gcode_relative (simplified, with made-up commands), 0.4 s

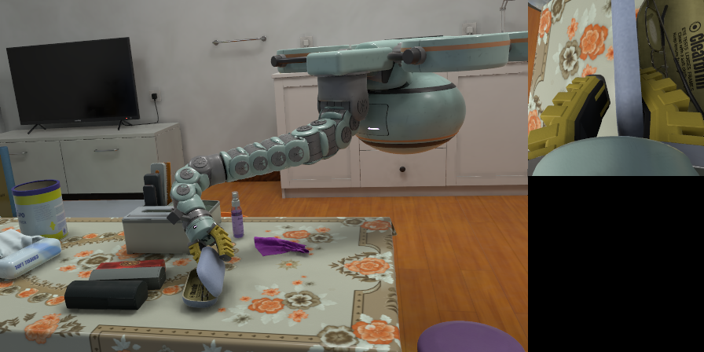R 733 138 61, 1 83 -55, 74 -38 -56, 15. Camera 1171 1062 487, -51 -83 -24, -84 54 -7

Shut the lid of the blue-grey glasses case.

G91 G1 X3.6 Y-1.7 Z2.2 A0.3 B-0.3 C0.0 S17.8
